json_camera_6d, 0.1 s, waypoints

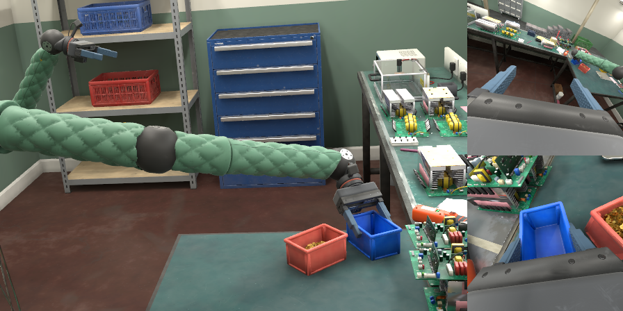R 349 182 1580, 32 76 -56, -94 18 -29, 81. L -444 -349 2215, 95 26 -18, -24 22 -94, 110. Camera 761, -8 -94 -32
{"right": {"position": [0.349, 0.182, 1.580], "rotation": [0.121, -0.622, -0.774, -0.939, 0.180, -0.291], "gripper": 0.081}, "left": {"position": [-0.444, -0.349, 2.215], "rotation": [0.208, -0.938, -0.277, -0.243, 0.224, -0.944], "gripper": 0.110}}

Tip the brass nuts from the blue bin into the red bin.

{"right": {"position": [0.349, 0.182, 1.580], "rotation": [0.121, -0.621, -0.775, -0.939, 0.180, -0.292], "gripper": 0.110}, "left": {"position": [-0.445, -0.350, 2.215], "rotation": [0.206, -0.939, -0.276, -0.243, 0.224, -0.944], "gripper": 0.110}}
